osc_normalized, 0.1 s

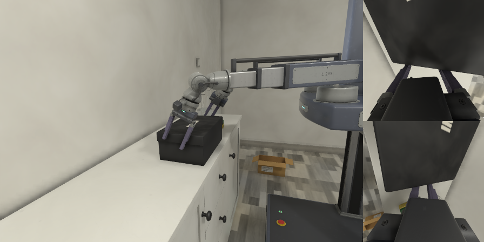R 596 148 108, 53 -9 -84, 85 6 53, 20. L 630 488 96, 41 11 -91, -91 6 -41, 69. Camera 303 1128 357, 40 -88 -25, -92 -40 -6

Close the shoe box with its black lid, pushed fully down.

[0.002, -0.052, -0.001, 0.000, 0.000, 0.000, 0.49, -0.001, 0.046, 0.000, -0.020, 0.000, 0.000, -0.73]
